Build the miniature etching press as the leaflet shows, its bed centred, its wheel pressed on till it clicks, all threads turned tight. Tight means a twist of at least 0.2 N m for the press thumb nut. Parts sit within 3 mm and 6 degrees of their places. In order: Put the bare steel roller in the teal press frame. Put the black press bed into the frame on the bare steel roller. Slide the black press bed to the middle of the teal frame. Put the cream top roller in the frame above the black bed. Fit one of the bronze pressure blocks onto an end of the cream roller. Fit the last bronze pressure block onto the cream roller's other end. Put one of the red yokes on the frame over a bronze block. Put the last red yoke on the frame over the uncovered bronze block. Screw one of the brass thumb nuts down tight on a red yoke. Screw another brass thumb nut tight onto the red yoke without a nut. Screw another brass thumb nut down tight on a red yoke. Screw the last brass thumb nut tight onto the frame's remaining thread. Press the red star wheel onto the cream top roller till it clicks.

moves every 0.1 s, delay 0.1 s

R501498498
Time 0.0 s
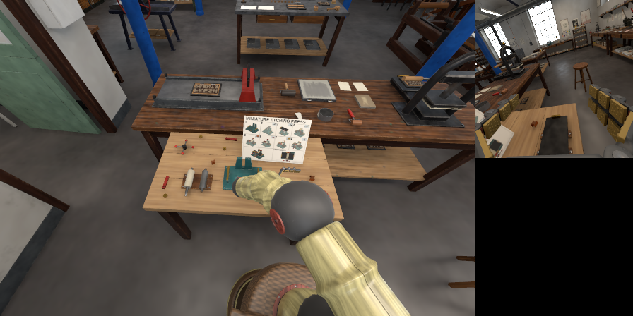C553 R574680346597520513508525403132e532582279 E513553

R497496500501500502500
R489493503504501504500
R480494506506502507500
R472498509508503510460
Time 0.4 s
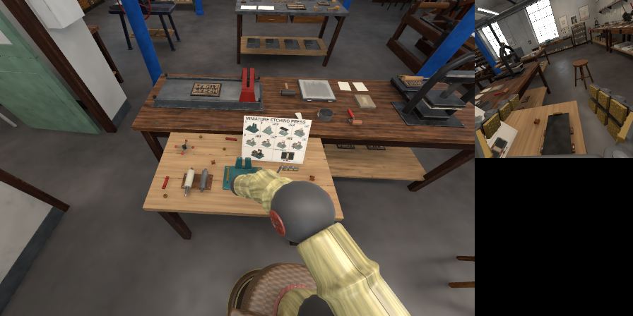C553 R569679347596525513505530405132e531581278 E513553

R466501512510504513460
R463505513511504514460
R462506513511505514460
R462507513511506514460
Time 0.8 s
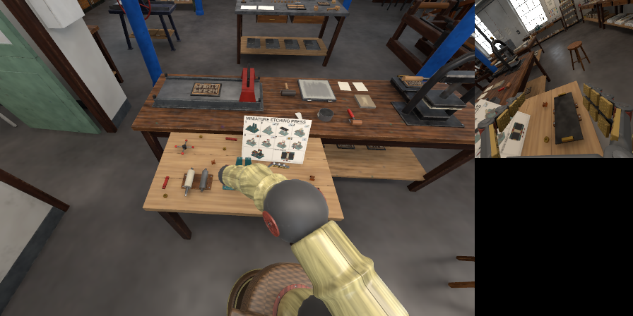C553 R555680352591539512494542410110e529580278 E513553

R462506513511506515460
R462506513511506515467
R462506513510507514500
R462507513509508514500
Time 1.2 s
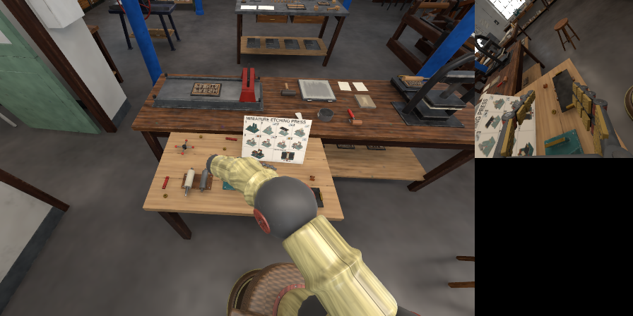C553 R536684359581557511473554420069e524580281 E513553

R461507514509508515500
R461506514509509515500
R462506513509510514500
R462506513508510514500
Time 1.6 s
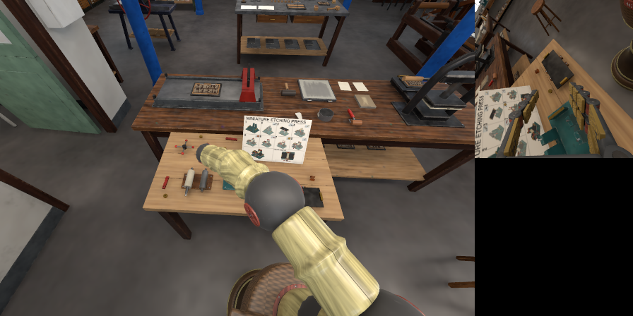C553 R518688365569572509451555433064e520582284 E513553

R462506513508510514500
R462506513507510514500
R462507513507511514500
R461506513506511515500
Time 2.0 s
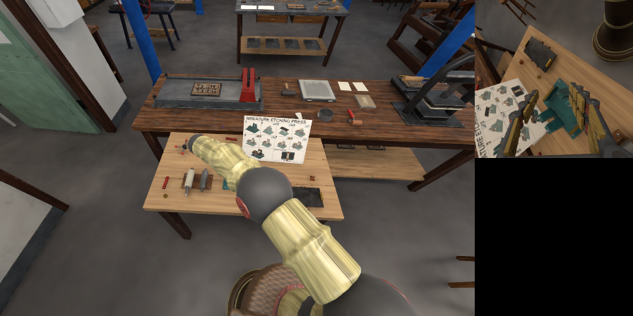C553 R501691371555583507431550448064e516585289 E513553

R461506513506512515500
R462506513505512514500
R462506513504512514500
R461506513504513514500
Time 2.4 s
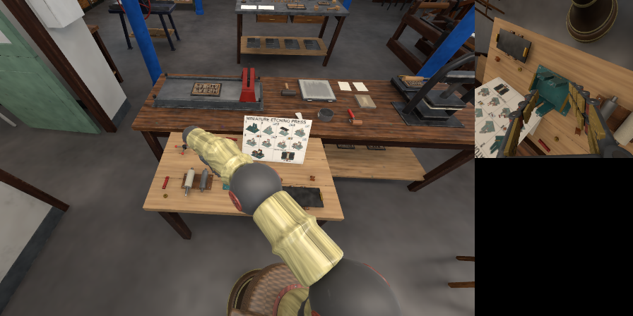C554 R483694377537593505414537465064e512588294 E513553

R461506513504513514500
R462506513503513514500
R462505513502513514500
R462506513501514513500
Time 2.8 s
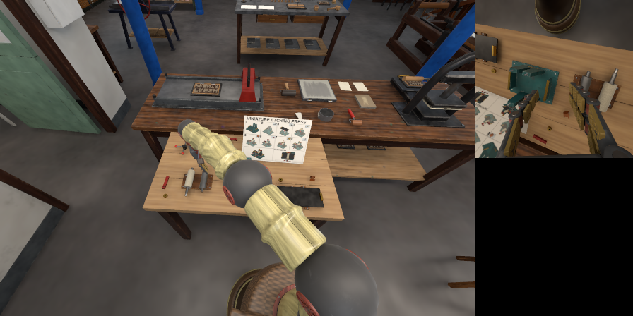C554 R466697383519598502403520484064e509593299 E513553

R463506512501513513500
R467505511500512512500
R474503509500509510500
R482502506500507507500
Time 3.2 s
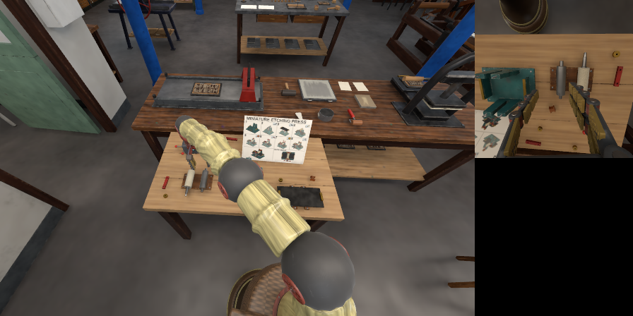C554 R451700388504600500400504501064e506599304 E513553

R491500502500504504500
R498498500
Re500520501
R502498498501500501500
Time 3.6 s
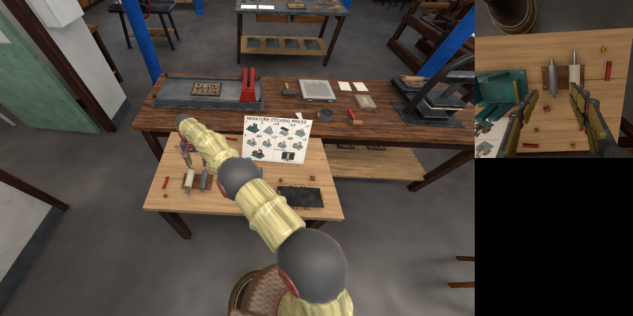C554 R448700389500600500400500505064e505601305 E513553

Re498515503
hold
hold
R501499498
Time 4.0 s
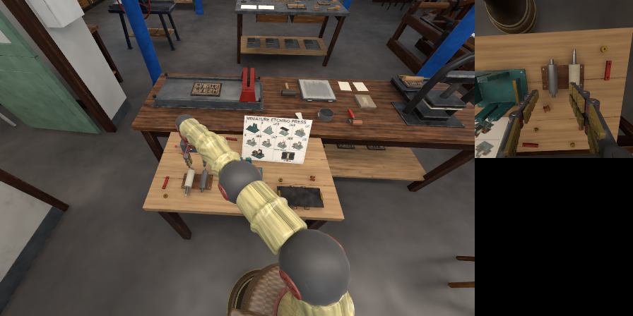C554 R448700389500600500400500505064e506602304 E513553

Re496512505
hold
hold
hold
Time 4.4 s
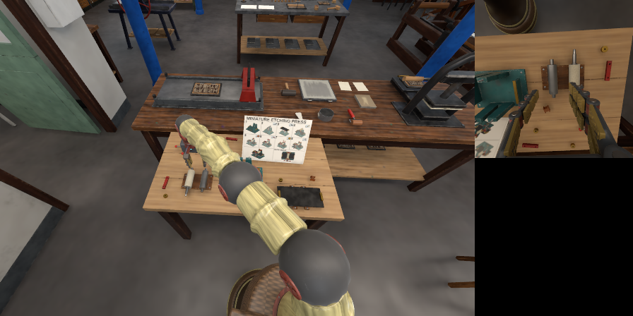C554 R448701389500600500400500505064e506603304 E513553

R501502498e496513506
R501509498e496520506
R501516498e496526506
R501520499e496529506
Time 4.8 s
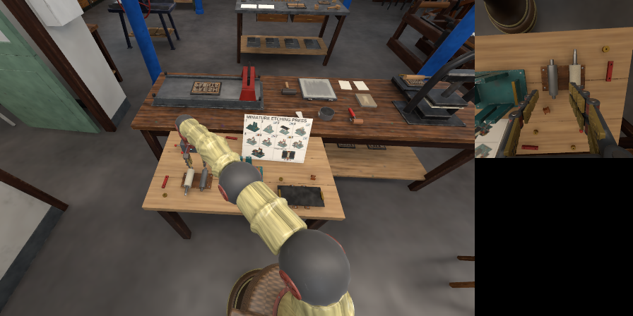C554 R448700389500600500400500505064e506603304 E513553

R501525499e496532506
R501527498e496533506
R501522498e496530505
R501520498e496528505
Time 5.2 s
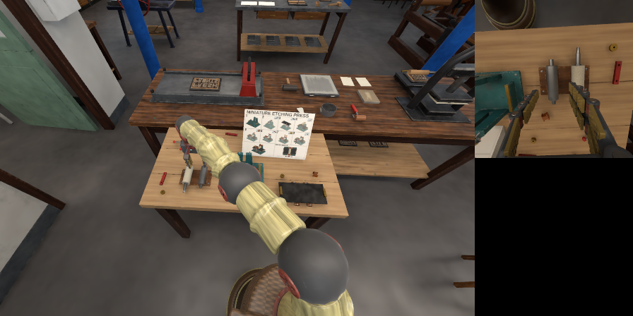C554 R448702389500600500400500505064e506604304 E513553

R501516498e496526505
R501516498e496526505
R501516499e496525505
R501516499e496524506
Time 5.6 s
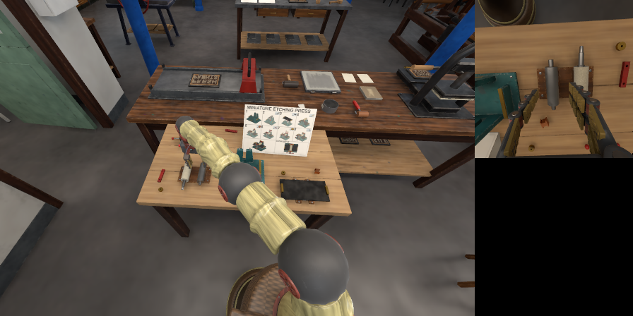C554 R448703389500600500400500505064e506605305 E513553

R501514499e497522505
R501512498e497521505
R501511498e497521505
R501510498e497521505
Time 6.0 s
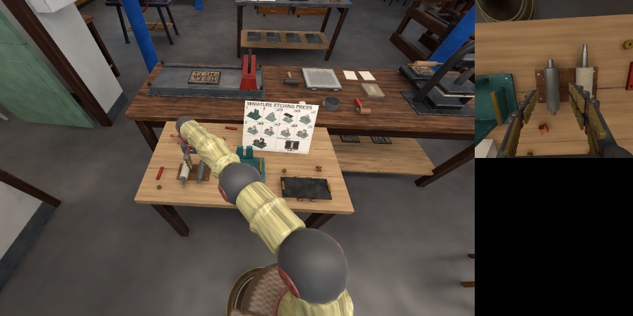C554 R448703390500600500400500505064e506605305 E513553

R501507498e498520504
Re497514504
hold
hold
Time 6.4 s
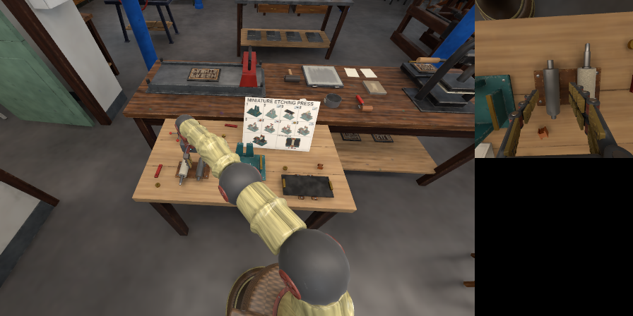C554 R448701389500600500400500505064e506604304 E513553

hold
hold
R503508503
R505518507
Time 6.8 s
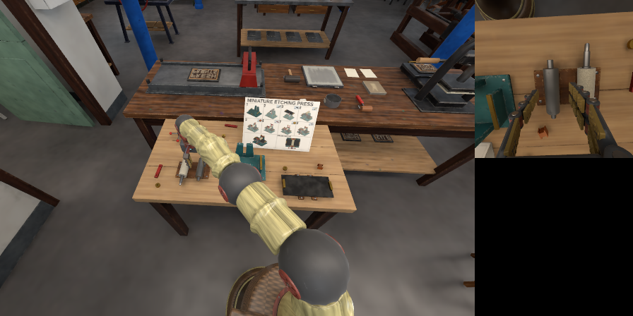C554 R448701390500600500400500505064e506604305 E513553

R506525507499499500500
R504525505
R503522501
R501516499
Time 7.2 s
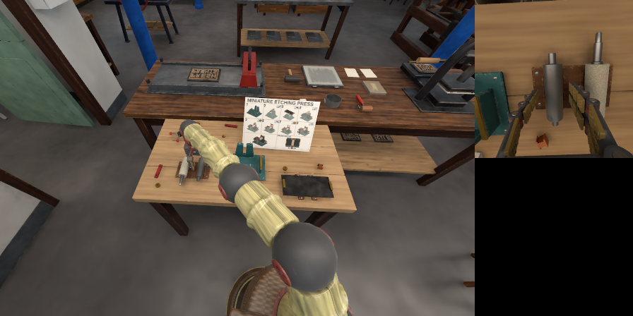C554 R450714393500600499400500504064e505612308 E513553

R501507498
hold
hold
hold
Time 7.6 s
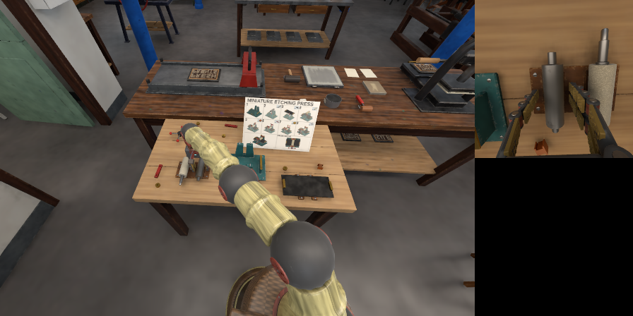C554 R450716393500600499400500504064e505613309 E513553

hold
hold
R501497498
R502496497
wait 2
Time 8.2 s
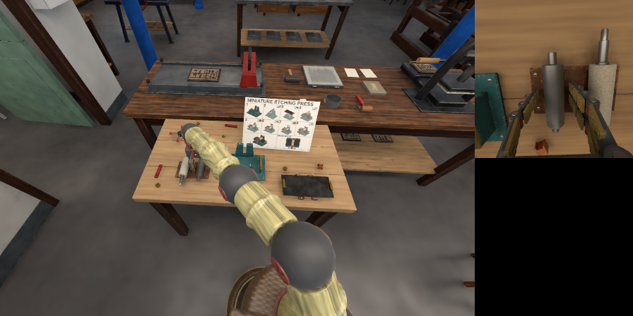C554 R450715393500600500400500504064e505612308 E513553

hold
R501498498500500500460
R501498498500500500460
R501498498500500500460
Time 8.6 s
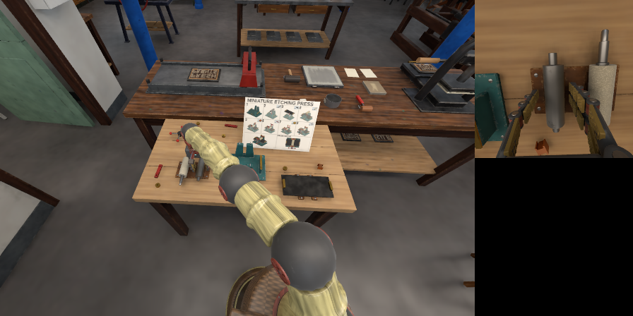C554 R450715392500600499400500504064e505612308 E513553

hold
R501498499501500500460
R501498499501500500460
R501497498500500500460
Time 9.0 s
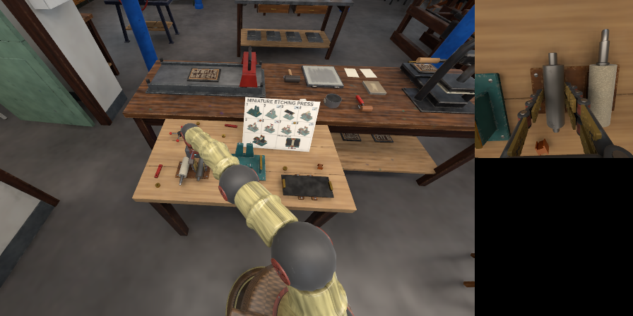C554 R450715393500600500400500504039e505612308 E513553

R501498498500500500490
R501498498500500500490
R501498498500500500490
hold
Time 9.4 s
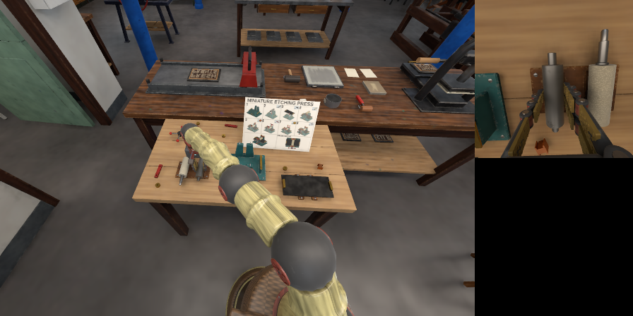C554 R450715393500600500400500504039e505612308 E513553

hold
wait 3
R506489499
R512480499
R523468501
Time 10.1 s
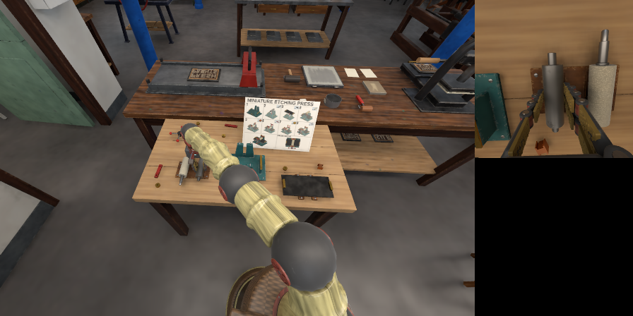C554 R452715392500600499400500504039e507610307 E513553

R533460503
R540454504e520480500
R543457504500501500500e521484500
R544461504
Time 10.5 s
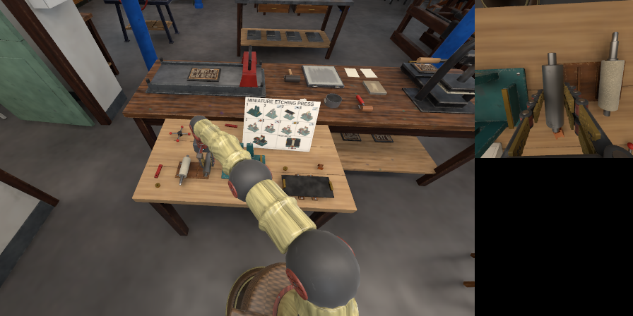C554 R466701393500600500400500504039e516599304 E513553

R544463505
R544462505
R545462505
R546464504
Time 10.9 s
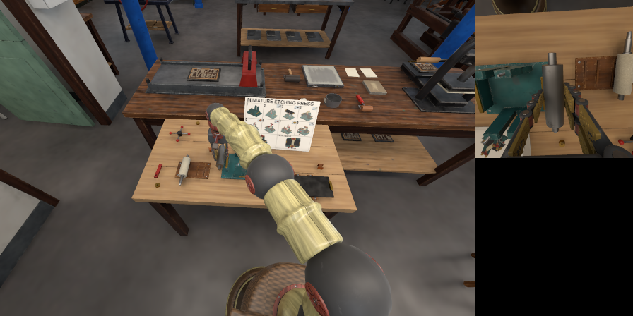C554 R485688395500600499400500505039e526589301 E513553

R547468504
R545480504
R541493504500501500500
R530503502
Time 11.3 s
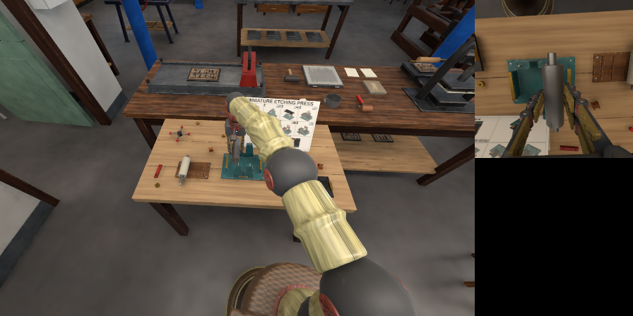C554 R504680398500600499400500505039e534584300 E513553

R518504501
R508500500
hold
Re498507503
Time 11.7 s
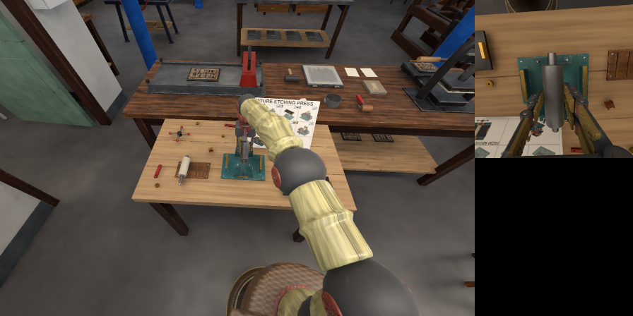C554 R511684398500600499400500506039e536585300 E513553

R501493498501500500500
hold
hold
hold
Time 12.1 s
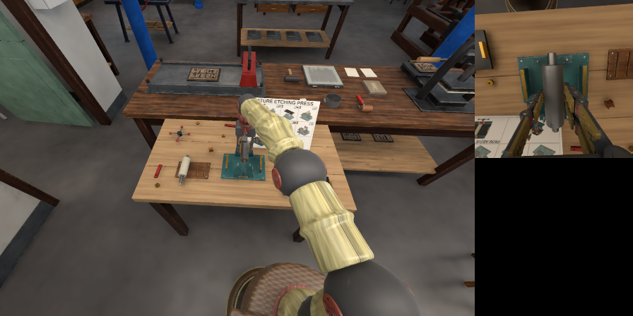C554 R511683399500600500400500506039e536585300 E513553

R500496500500499500500
R500498500
R500500500500499500500
R500499500
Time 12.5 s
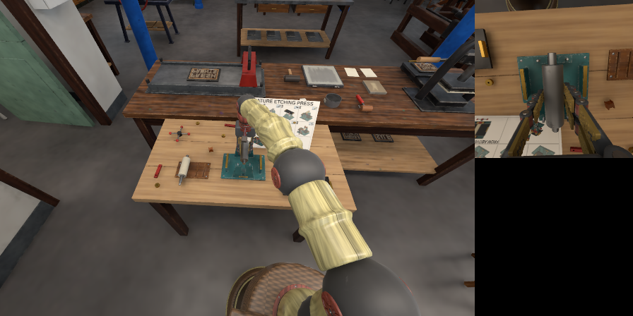C554 R511685399500600499400500505039e536586301 E513553

R501498499
R501498498
R501499498
R501499499
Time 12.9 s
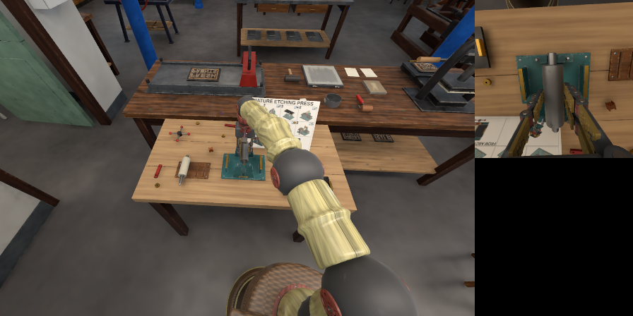C554 R511686399500600499400500504039e536587301 E513553

R501499499
R501499498
R500499498
R500499498
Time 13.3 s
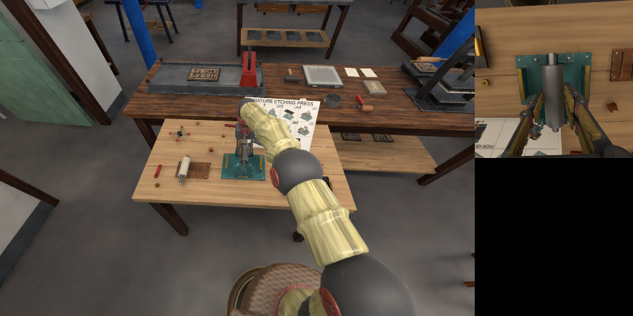C554 R511689399500600499400500504039e536588301 E513553

R501499499
R501499498
R501499498
R501499498
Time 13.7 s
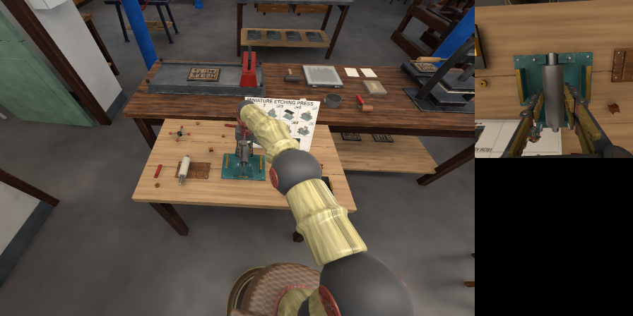C554 R511691399500600499400500504039e536589302 E513553

hold
hold
hold
R501504498
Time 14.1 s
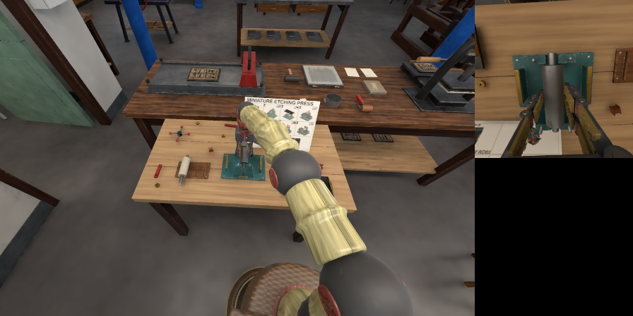C554 R511692399500600499400500504039e536589302 E513553

R501515499501499501500
R501523499
R500523499
R500522498
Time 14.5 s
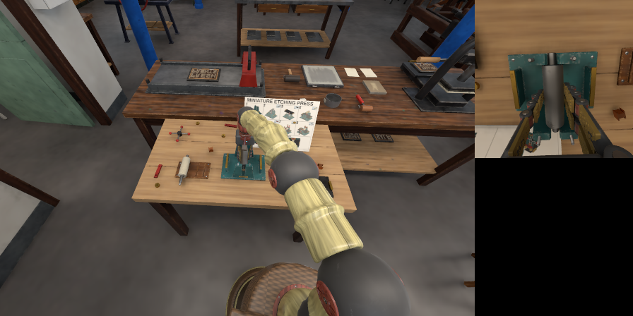C554 R511701400499600500400499503039e535594304 E513553

R500520498
R501513498
R501506498
R501499498
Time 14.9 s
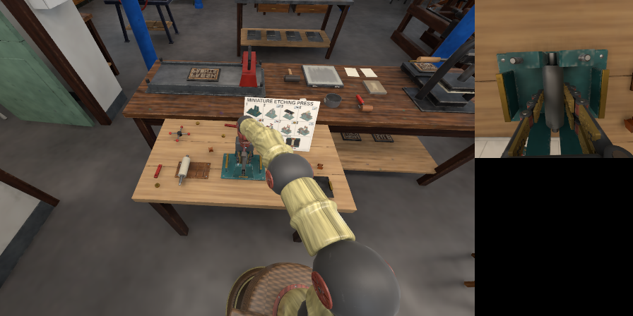C554 R510711399499600500400499503039e535597306 E513553

Re499512504
hold
hold
R501498499500500500513
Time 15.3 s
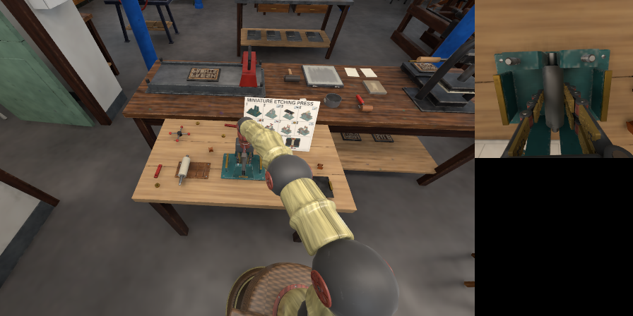C554 R510712399499600500400499503039e535599306 E513553

hold
hold
hold
hold
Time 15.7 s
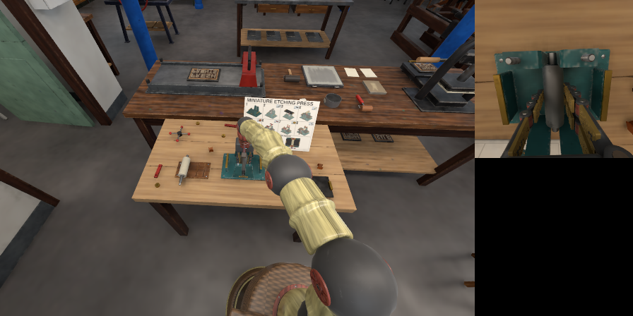C554 R510711400499600500400499504044e535599307 E513553

hold
hold
hold
hold
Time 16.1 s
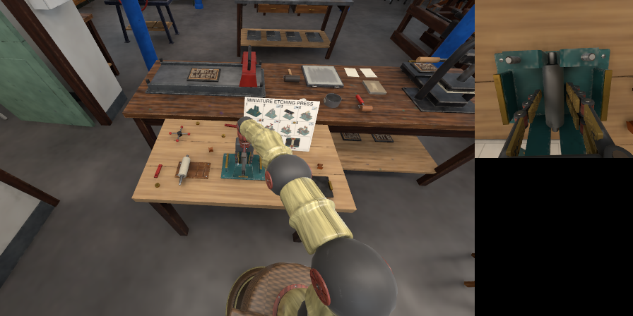C554 R510712400499600500400499503052e535599307 E513553

hold
R501489498
R502477498
R506464500501498500500
R512459500502495500500
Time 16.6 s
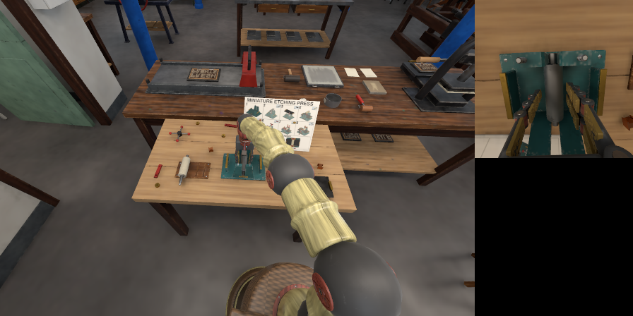C554 R511704400499600500400499502052e536594305 E513553

R524463501503490501500
R535472501504485501540
R540478501505483500540
R539481499505482499540
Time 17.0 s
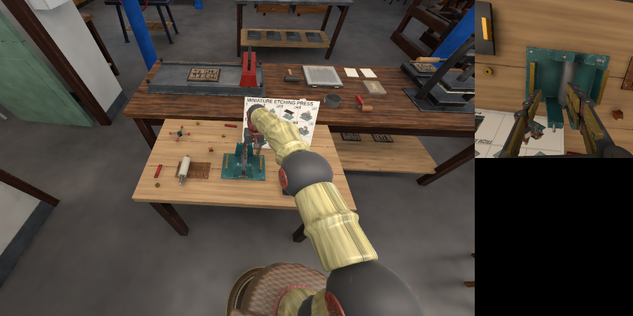C554 R524691401498600506402499482052e542586299 E513553

R538484497505482498540
R537488495504482497540
R537494494504482497540
R537501493503482497540
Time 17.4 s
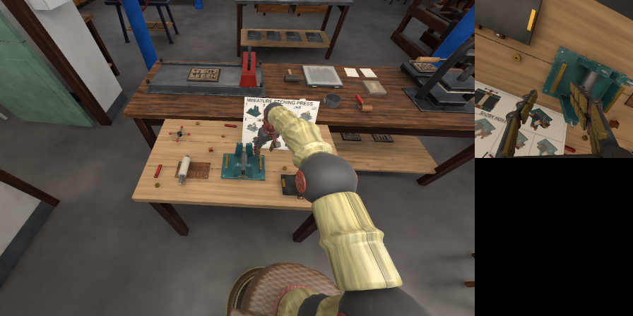C554 R540687400498599513410504456078e549581293 E513553

R536507491502483497540
R535510489502483496540
R535512486501482496536
R534510485501482496500
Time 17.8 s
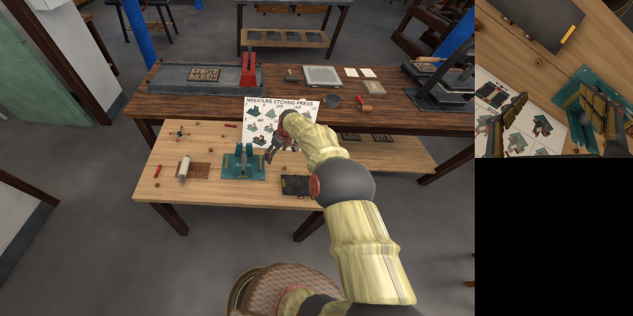C554 R556692396499599515426509434113e554580290 E513553

R533511483500482496500
R533511482498482496500
R532512480497482497500
R531511480497483497500
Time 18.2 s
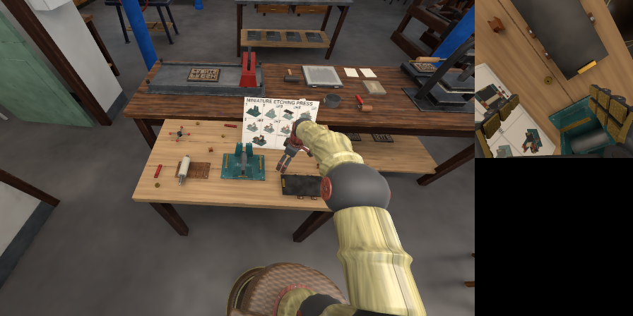C554 R570698389500599513448511416132e559580288 E513553

R531511478497483497500
R530511475496482498500
R529511473495482499500
R527511473495483499500
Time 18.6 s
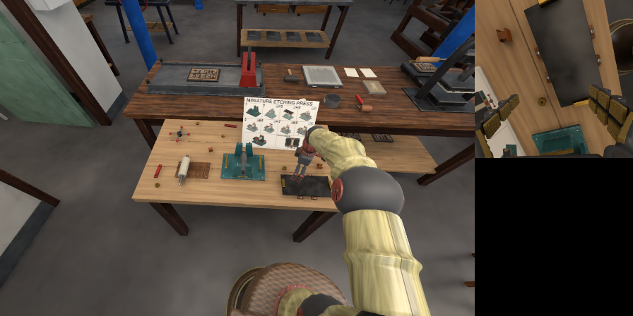C553 R583703380500600507473507404132e564581286 E513553

R525510474495485499500
R521509476496487500500
R516506481497490500500
R511503486498493500500
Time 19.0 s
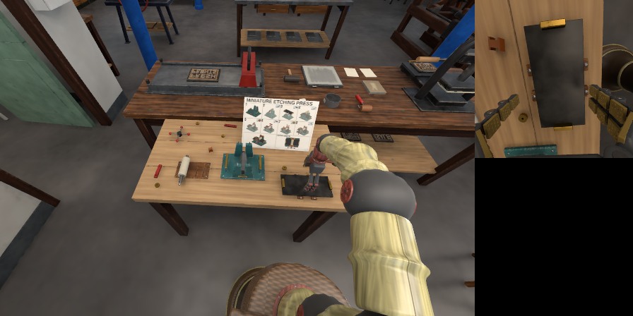C553 R592708370499600501493501400132e567581284 E513553

R505500493499496500500
hold
hold
hold
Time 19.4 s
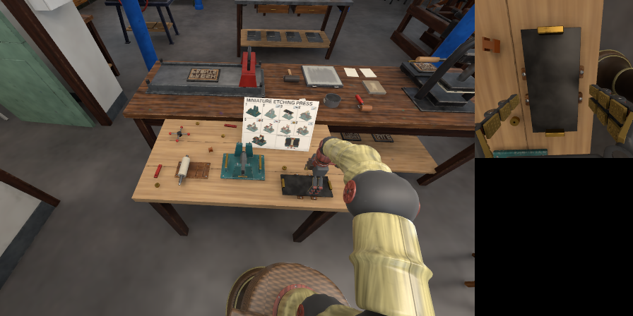C553 R593708368499600501497500400132e568581284 E513553

hold
R502506499500500499500
R502514499500501499500
R501520499500501499500
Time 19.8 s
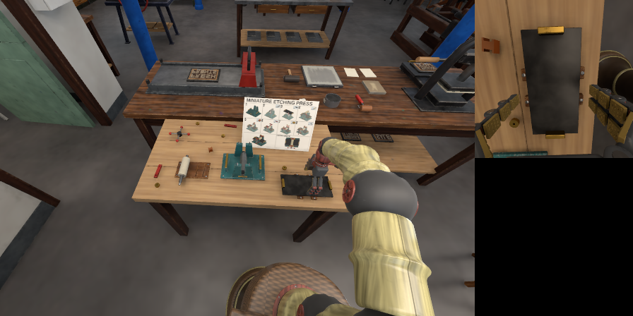C553 R593712368500600500496500400132e569583286 E513553

R501519500
R500517499
R500512499
R500506498500500500500
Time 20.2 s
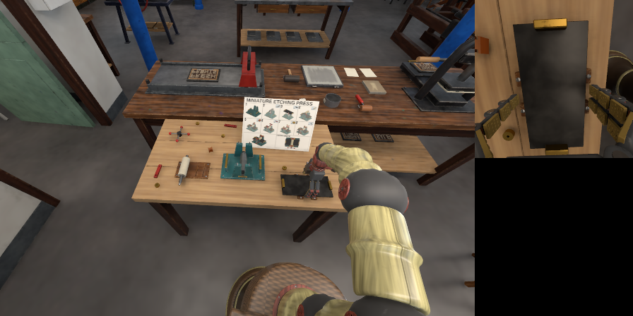C554 R594719369501600500496500400132e569586289 E513553

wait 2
R501498499500500500460
R501498499500500500460
R500498499500500500460
hold
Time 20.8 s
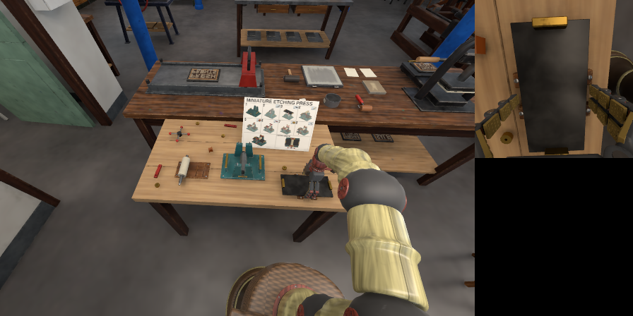C554 R594720369501600500496500400132e569587289 E513553

hold
R500499499500500500460
R501499498500500500460
R501499499500500500490
